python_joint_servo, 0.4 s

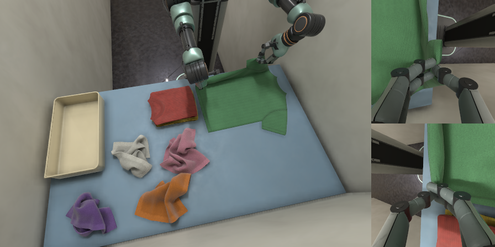R joints 2 -8 79 9 -109 1, 308 -123 76, -48 25 -84, 88 11 -47, 0, tips 0 -1 144, 12 -3 146, -12 8 146. L joints -11 -5 106 9 -114 5, 285 162 133, -31 -22 -92, -95 -1 32, 0, tips 0 6 146, 12 -4 147, -12 -5 147. Torso joints 881. Base. Camera 812 -299 760, -39 8 -92, 19 98 0
right.servo_j([0.036, -0.134, 1.372, 0.151, -1.904, 0.011])
right.gripper.move(0.000)
right.move_thumb(0.000, -0.001, 0.144)
right.move_index(0.012, -0.003, 0.146)
right.move_middle(-0.012, 0.008, 0.146)
left.servo_j([-0.189, -0.087, 1.853, 0.153, -1.982, 0.079])
left.gripper.move(0.000)
left.move_thumb(0.000, 0.006, 0.146)
left.move_index(0.012, -0.004, 0.147)
left.move_middle(-0.012, -0.005, 0.147)
torso.move(0.881)
base.move(0.000, 0.000, 0.000)

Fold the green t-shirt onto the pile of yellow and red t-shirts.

right.servo_j([-0.055, -0.137, 1.472, 0.142, -1.917, 0.000])
right.move_thumb(0.000, 0.009, 0.138)
right.move_index(0.012, -0.011, 0.141)
right.move_middle(-0.012, -0.001, 0.142)
left.servo_j([-0.277, -0.107, 1.928, 0.130, -1.974, 0.062])
left.move_thumb(0.000, -0.023, 0.126)
left.move_index(0.012, 0.019, 0.133)
left.move_middle(-0.012, 0.019, 0.134)
base.move(0.025, 0.003, 0.000)
